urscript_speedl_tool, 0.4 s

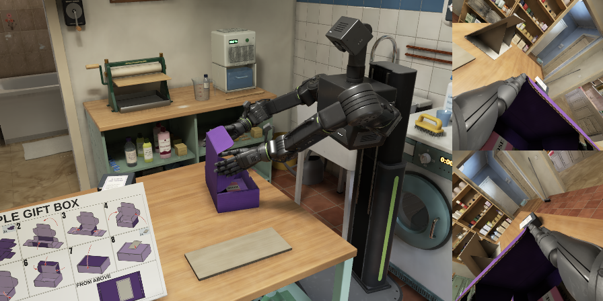R -23 568 1355, -22 18 -96, -91 31 26, 25, tips 47 87 63, 23 120 81, 4 129 85, -14 122 82, -33 101 75. L 2 568 1248, -60 18 78, 72 -31 63, 25, tips 47 -87 63, 23 -120 82, 4 -129 85, -14 -122 81, -33 -104 71. Base. Camera 765, -1 41 91, 100 3 0

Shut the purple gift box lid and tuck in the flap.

speedl(in_tool([-0.076, -0.050, -0.021, -0.01, 0.13, -0.26]), a=5) # right
rq_move(180) # right
set_thumb([0.000, 0.000, 0.000]) # right
set_index([-0.002, -0.003, 0.003]) # right
set_middle([0.000, 0.000, 0.000]) # right
set_ring([0.000, 0.000, 0.000]) # right
set_little([-0.001, 0.003, -0.005]) # right
speedl(in_tool([-0.076, 0.052, -0.023, -0.01, 0.14, 0.26]), a=5) # left
rq_move(178) # left
set_thumb([0.000, 0.000, 0.000]) # left
set_index([0.000, 0.000, 0.000]) # left
set_middle([0.000, 0.000, 0.000]) # left
set_ring([0.000, 0.002, 0.002]) # left
set_little([0.000, 0.000, 0.000]) # left
set_base([0.000, 0.000, 0.000])
